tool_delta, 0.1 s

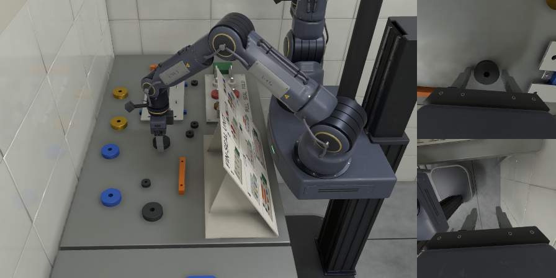R 335 716 1430, 0 100 0, -2 0 100, 43. L -152 882 1017, 0 100 0, -3 0 100, 71. Base. Camera 1759, 0 65 76, 100 0 0

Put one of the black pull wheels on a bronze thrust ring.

R500500500 L500500500500500500460 B500500500
